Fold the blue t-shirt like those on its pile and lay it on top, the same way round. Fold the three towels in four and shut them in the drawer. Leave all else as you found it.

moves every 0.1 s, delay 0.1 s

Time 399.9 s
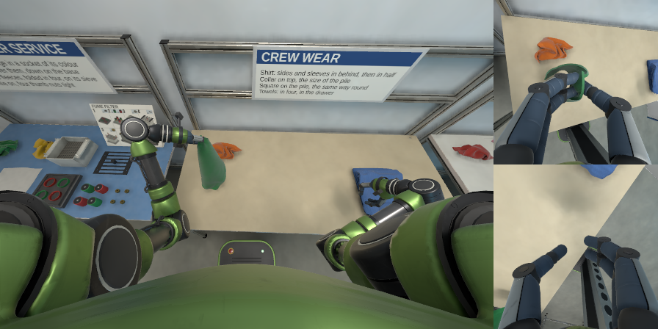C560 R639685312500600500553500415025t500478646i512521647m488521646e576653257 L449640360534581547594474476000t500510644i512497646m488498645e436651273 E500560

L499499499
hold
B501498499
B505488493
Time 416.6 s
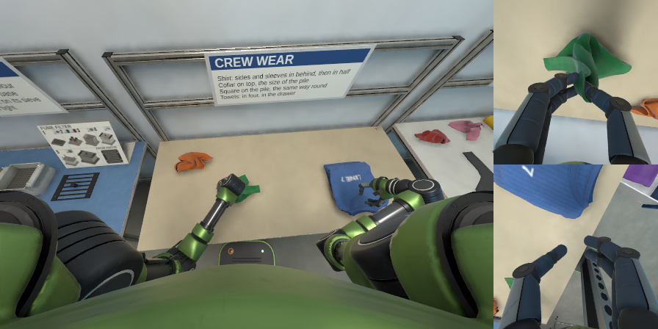C560 R639685312500600500553500415025t500478646i512521647m488521646e575653257 L482714333522595524404516523000t500510644i512497646m488498645e443656242 E500560

L487504494500515506500
L490503495500512505500
L492502496500509504500
hold
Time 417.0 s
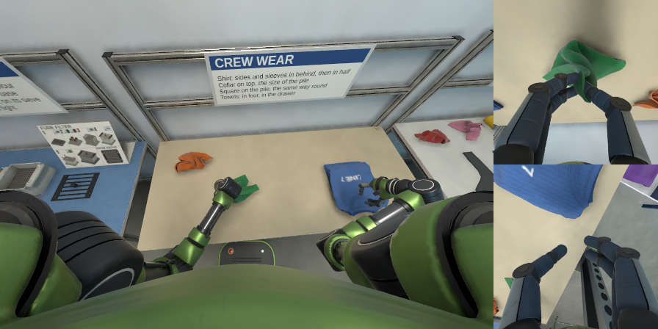C560 R639685312500600500553500415025t500478646i512521647m488521646e576653257 L478716331519596519409509541000t500510644i512497646m488498645e441655238 E500560

L497500498
hold
hold
hold
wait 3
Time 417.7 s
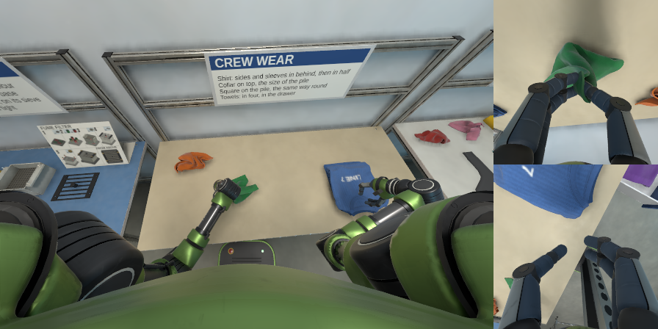C560 R639685312500600500553500415025t500478646i512521647m488521646e576653257 L477716331518597519411508545000t500510644i512497646m488498645e440655237 E500560

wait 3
R499500499
R499503499e500504500 L499499499e500504500
R499506499e500508500 Le500507500
R499510499e500512500 Le500512499
R499513499e500515500 Le500515500
R499517499e500518500 L499499499e500518500
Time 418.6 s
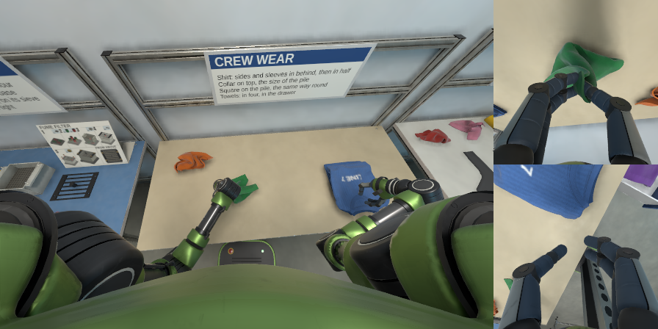C560 R639685312500600500553500415025t500478646i512521647m488521646e576653257 L477714331518597519411508545000t500510644i512497646m488498645e440655237 E500560

R499520499e500521500 Le500521500
R499522498e500524500 Le500524501
R499524498e500526500 Le501526501
R499525499e500527500 Le501527502
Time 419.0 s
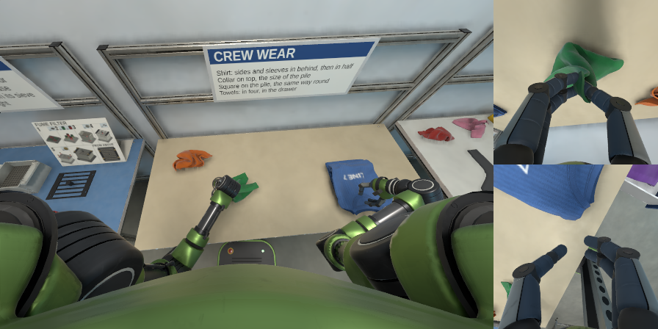C560 R639685312500600500553500415025t500478646i512521647m488521646e575653257 L477708331518597519411508545000t500510644i512497646m488498645e440655237 E500560

R499526499e500527500 Le502527503
R499527499e500527500 Le502527503
R499526499e500527500 Le502527504
R499525499e500527500 Le503527505
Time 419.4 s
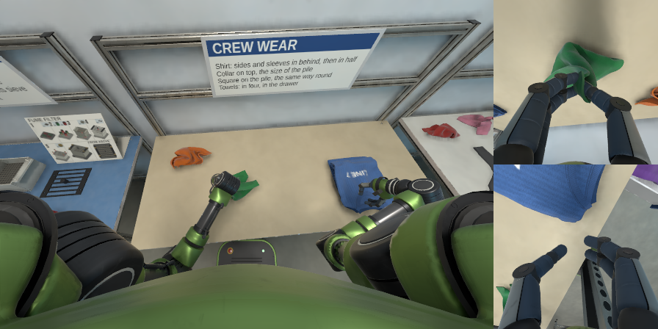C560 R639685312500600500553500415025t500478646i512521647m488521646e575653257 L477699331518597519411508545000t500510644i512497646m488498645e441655238 E500560

R499523499e500526500 Le503527505
R499521499e500524500 Le503524505
R499519499e500520500 L499500499e503521505
R499516499e500517500 Le502517504
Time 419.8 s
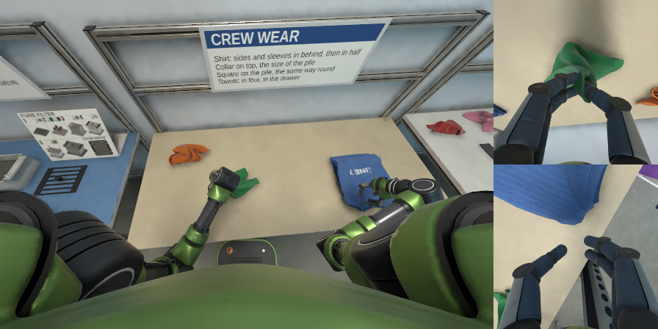C560 R639685312500600500553500415025t500478646i512521647m488521646e575653257 L477690331518597519411508545000t500510644i512497646m488498645e442655239 E500560

R499512499e500513500
R499508499e500509500
R499504499
hold
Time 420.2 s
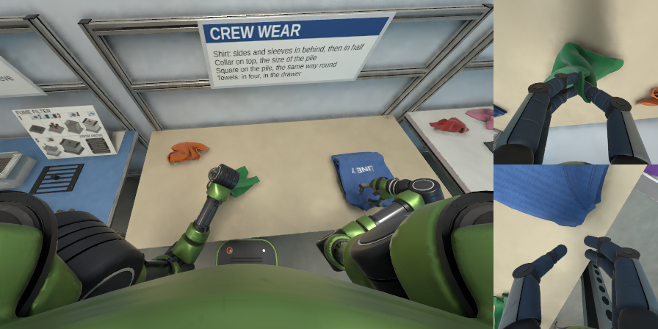C560 R639685312500600500553500415025t500478646i512521647m488521646e575653257 L477686331518597519411508545000t500510644i512497646m488498645e442656240 E500560

hold
hold
R495499502500499500500t500494500i500506500m500506500
R489499506
R481498511500497500500
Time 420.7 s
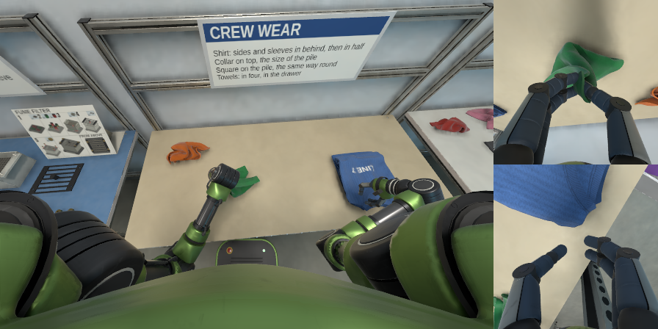C560 R638685313500600500554500416027t500477646i512522647m488522647e575653257 L477685331518597519411508545000t500510644i512497646m488498645e442656241 E500560

R474498516500496500500
R464498522500494500500t500499500
R456498527500493500500i500501500
R450498531500492500500 L499500499
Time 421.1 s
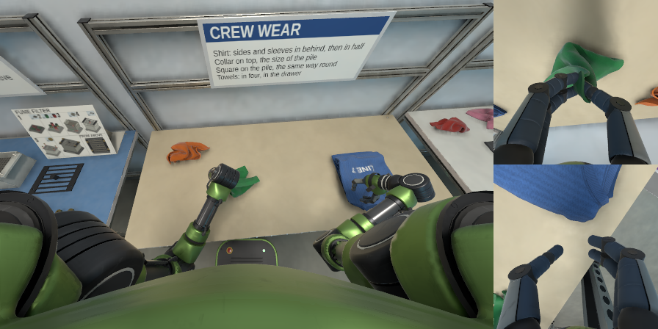C560 R631685318500600500557500418037t500472646i512527647m488527647e572654257 L477685331517597519411508545000t500510644i512497646m488498645e442656241 E500560

R446498532500491500500
R444498532501491500500
R444498532501491501500
R443498531501491501500
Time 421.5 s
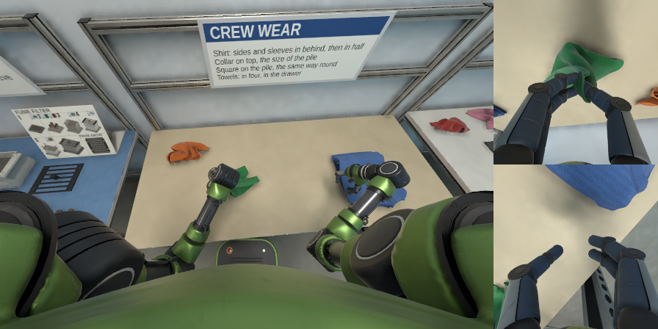C560 R614684328501600500565499424038t500472646i512527647m488527647e567654257 L477685331517597519411508545000t500510644i512497646m488498645e442656240 E500560

R442499530500491501500
R441499528500490501500
R441499528500490500500
R441499527501488500500
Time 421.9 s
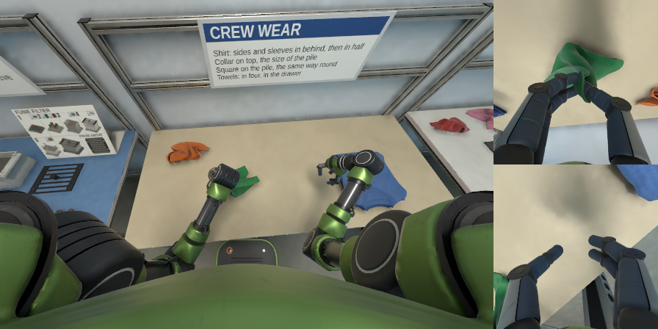C560 R595684339500600499572499431038t500472646i512527647m488527647e564655258 L477685331517597519411508545000t500510644i512497646m488498645e442655240 E500560

R441500526501486501500
R441501525501483501500
R440503524500480501500
R440504524500479501500
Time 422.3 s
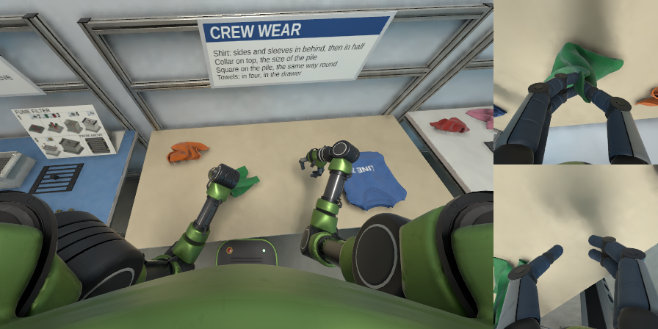C560 R576684348500600500582500443038t500472646i512527647m488527647e562654261 L477685331518597519411508545000t500510644i512497646m488498645e443655240 E500560

R440506524500479500500
R440507523501479500500
R440508522501479501500
R440510521501479501500
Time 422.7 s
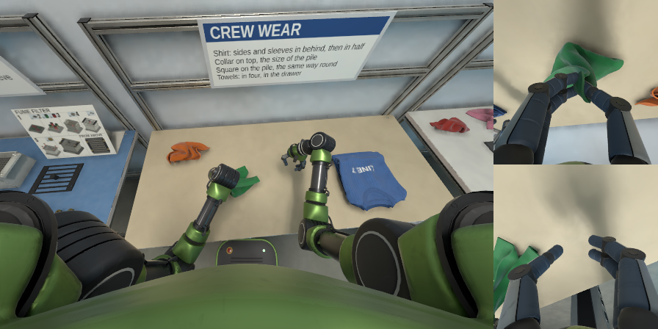C560 R557686356501600499593499464038t500472646i512527647m488527647e559653268 L477685331518597519411508545000t500510644i512497646m488498645e442655240 E500560

R440511520500479501500
R439512518500478501500
R439513515500478501500
R439514512501478501500
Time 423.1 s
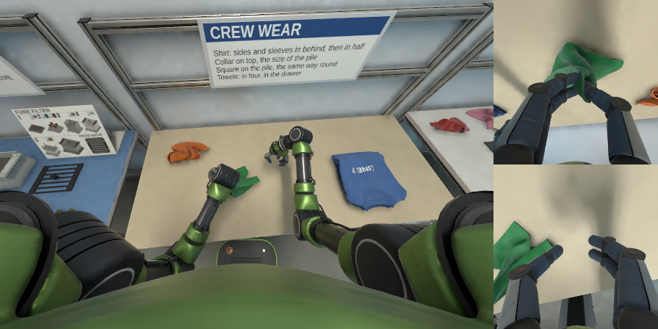C560 R537690363500600500599500488038t500472646i512527647m488527647e555651276 L477685331518597519411508545000t500510644i512497646m488498645e443655240 E500560

R440515510501478500500
R442518507501478500500
R444521505500478500500
R446525503500479501500
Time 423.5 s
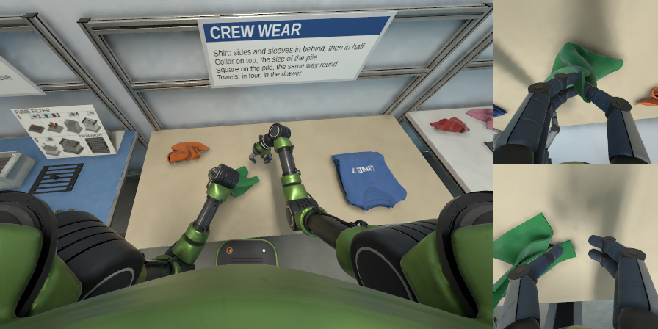C560 R517695367501600500599499514038t500472646i512527647m488527647e549647285 L477685330518597519411508545000t500510644i512497646m488498645e443655240 E500560

R449527502500480501500
R456526500500482501500
R463523499501485500500
R473518498501489500500
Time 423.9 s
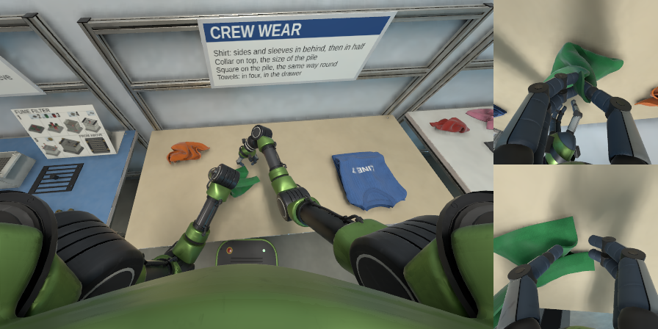C560 R500704368500600500593500536038t500472646i512527647m488527647e542642292 L477685330518597519411508545000t500510644i512497646m488498645e443655240 E500560

R481513498501492501500
R489507498500495501500
hold
hold
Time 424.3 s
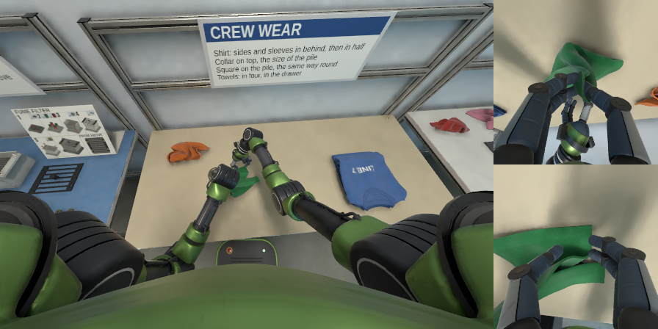C560 R492709368500600500589500546038t500472646i512527647m488527647e538639296 L477685330518597519411508545000t500510644i512497646m488498645e443655240 E500560

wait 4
R501499500
hold
hold
hold
R501505498
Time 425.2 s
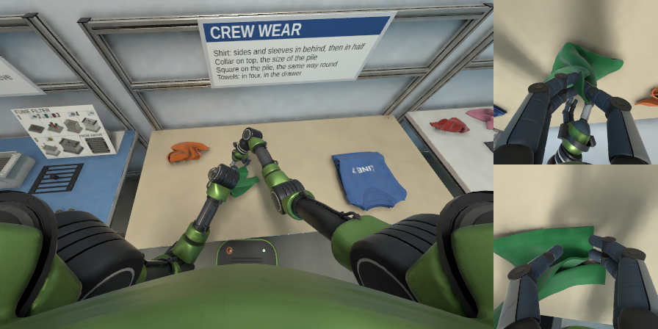C560 R492710368500600500588500547038t500472646i512527647m488527647e537638297 L477685330518597519411508545000t500510644i512497646m488498645e443655240 E500560

R501511497
R501517496
R500520496
R500521496
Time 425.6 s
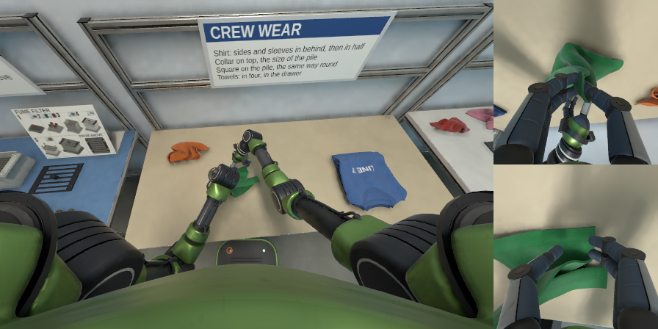C560 R492714368500600500588500547038t500472646i512527647m488527647e537638297 L477685330518597519411508545000t500510644i512497646m488498645e443655240 E500560

R500519495
R501512496
R501506497
hold
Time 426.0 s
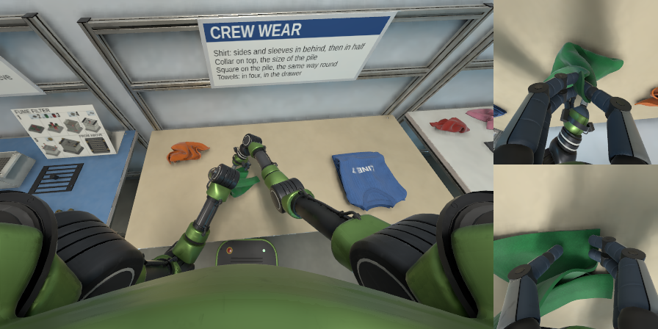C560 R492719367500600500588500547038t500472646i512527647m488527647e537638297 L477685330518597519411508545000t500510644i512497646m488498645e443655240 E500560

hold
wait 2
R500501499
R500502499
R500502499
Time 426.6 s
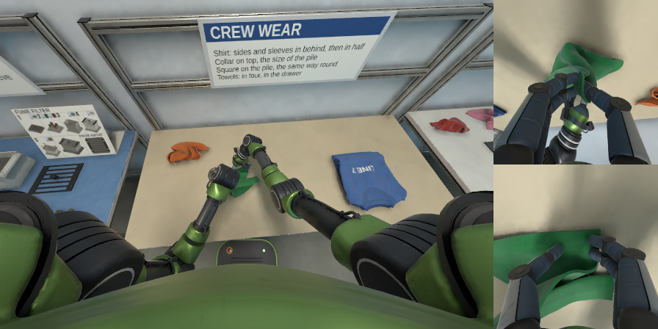C560 R492720366500600500588500547038t500472646i512527647m488527647e537638298 L477685330518597519411508545000t500510644i512497646m488498645e443655240 E500560

R500503499
R500503499
R500503499
hold
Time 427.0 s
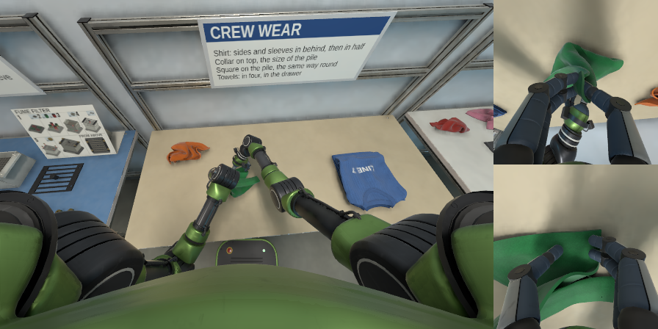C560 R492721367500600500588500547038t500472646i512527647m488527646e536637298 L477685330518597519411508545000t500510644i512497646m488498645e443655240 E500560

hold
hold
Rm500501500
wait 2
Rt500505500i500495500m500496500
hold
R501502499t500505500
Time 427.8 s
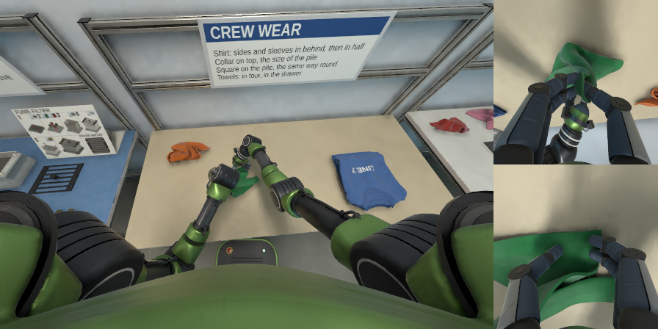C560 R492721367500600500588500547037t500473646i512527646m488527646e536637299 L477685331518597519411508545000t500510644i512497646m488498645e443656240 E500560

Rt500505500i500496500m500496500
Rt500505500i500496501
Rt500505500m500496501
Rt500505500i500496500
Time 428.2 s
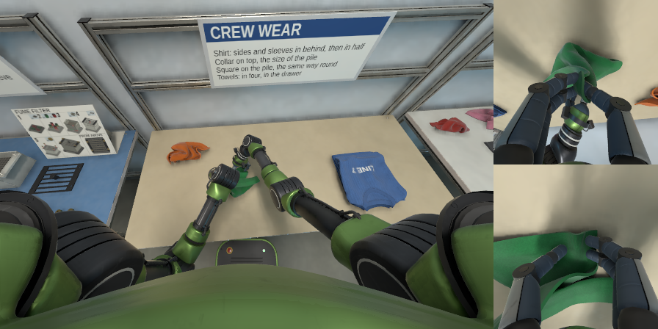C560 R492721367500600500588500547026t500479646i512522646m488522646e536637299 L477685331518597519411508545000t500510644i512497646m488498645e443656240 E500560

Rt500505500i500495500m500496501
Rt500505500i500495500m500495500
Rt500505500i500495500m500495500
Rt500505500i500495500m500495500
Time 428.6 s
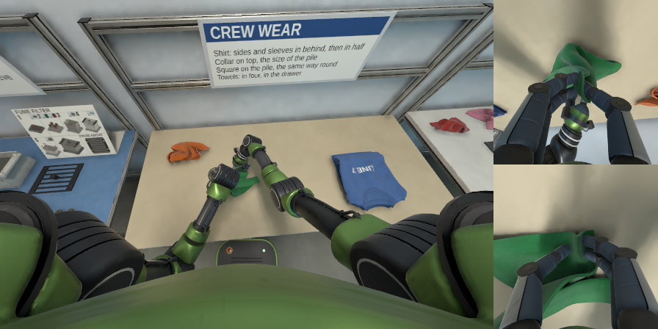C560 R492721367500600500588500547016t500484646i512517647m488518647e536637299 L477685331518597519411508545000t500510644i512497646m488498645e443656240 E500560

Rt500505500i500495500m500495500
Rt500505500i500496500m500496500
Rt500505500i500495500m500496500
Rt500506500i500495500m500496500
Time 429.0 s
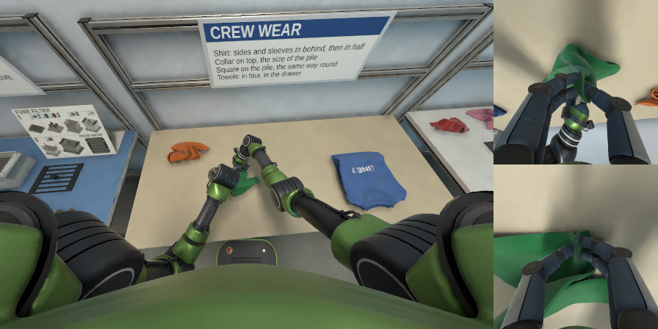C560 R492721367500600500588500547005t500490646i512512646m488512646e536637299 L477685331518597519411508545000t500510644i512497646m488498645e443656240 E500560

Rt500504499i500495500m500496500
Rt500501499i500494500m500495500
Ri500498499m500494500
Ri500499499m500494500
R500502498m500493499
Rt500509496i500493497m500494497
Rt500522489i500483493m500485492
Rt500532480i500474487m500476486
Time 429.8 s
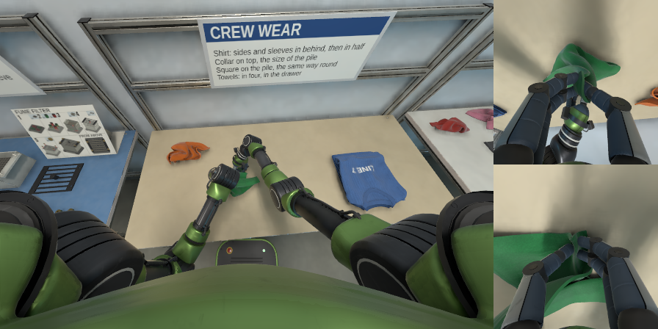C560 R492721367500600500588500547002t500489646i512510647m488508647e536637299 L477685331518597519411508545000t500510644i512497646m488498645e443655240 E500560

Rt500534477i500472485m500473485
R501502498
hold
Rm500474485
hold
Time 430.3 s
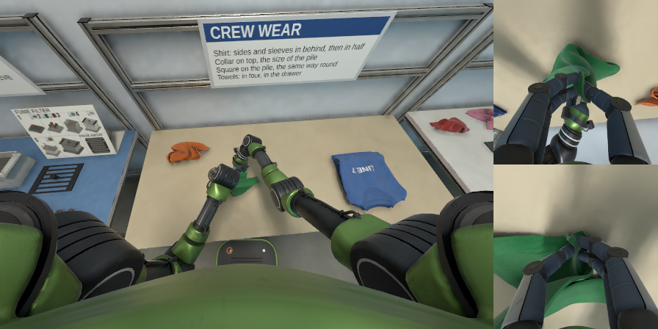C560 R492721367500600500588500547000t500491645i512509646m488507646e536637299 L477685331518597519411508545000t500510644i512497646m488498645e443656240 E500560

hold
R501503498
hold
hold
R501502498
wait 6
R501503498
hold
hold
hold
R502500498500501500500 L500499500500501500500
R504496497500502500500 L499498500
R507490497500505500500 L498496501500503501500
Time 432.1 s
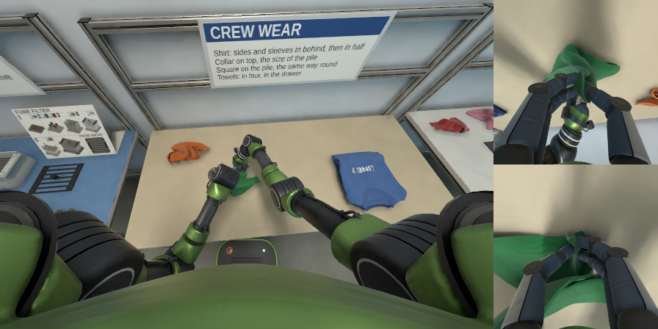C560 R492721367500600500588500547000t500491645i512509646m488507646e536637299 L477685331518597518411508545000t500510644i512497646m488498645e443655240 E500560

R510484498500507500500 L497495501501504502500
R513476498500509500500 L496493502501505502500
R515471498500511499500 L495491503501506503500
R517466497500512499500 L495489504501507503500
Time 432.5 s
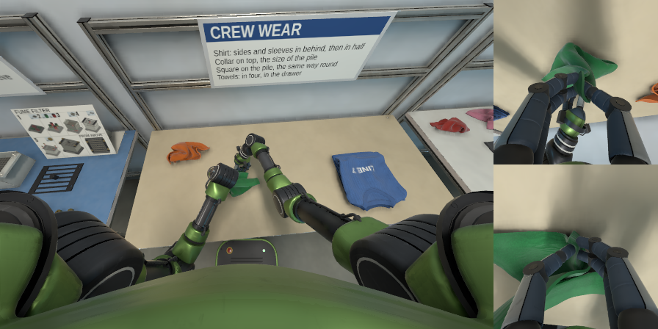C560 R495716366500600500592500539000t500491645i512509646m488507646e539640294 L476684331517597518413506549000t500510644i512497646m488498645e443655240 E500560

R518465497500514500500 L495488504501508503500
R519464497500515500500 L495488504501508503500
R520464496500516500500 L494488504501508503500
R520464495500516500500 L494487505501508503500
